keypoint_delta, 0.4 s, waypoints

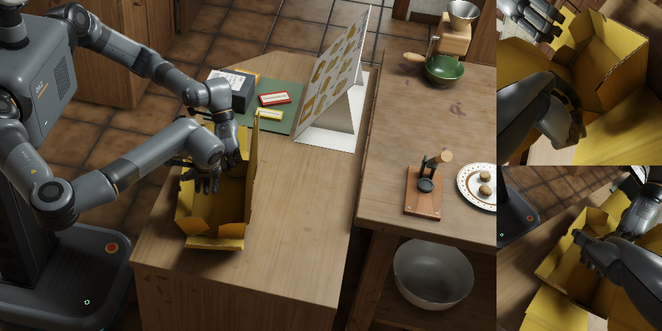R -70 1258 1095, 0 94 -35, 3 35 94, 0, tips 67 95 79, 27 82 105, 6 85 111, -16 82 107. L 6 1335 1293, 29 96 -4, -7 6 100, 0, tips 16 -38 107, 24 -51 109, 6 -45 63, -14 -43 57. Base. Camera 2179, 3 72 70, 100 -4 0

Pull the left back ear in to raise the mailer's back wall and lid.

R502505474499500500499500500t500500500i500499500m500499500r500498498 L501505499499500502499500502t506479490i499523477m500500500r500500500 B500500500
